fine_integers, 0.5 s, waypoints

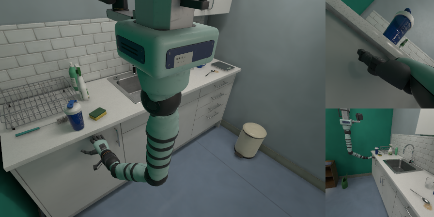R 496 101 788, 70 -1 -72, 72 0 70, 20, tips 97 65 74, 25 100 126, 5 100 125, -16 100 121, -40 102 103. Base. Camera -318 267 1654, 61 -53 -59, -63 -78 5
49593,10079,78777,17713,17646,7126,1992,9657,6488,7369,2534,9963,12555,500,9997,12532,-1557,10027,12139,-3966,10174,10335,0,0,0

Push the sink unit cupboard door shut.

50474,10099,78604,17735,17522,7173,2013,9605,6494,7396,2501,9920,12558,500,9980,12532,-1564,10006,12142,-3997,10161,10351,-3,7,0
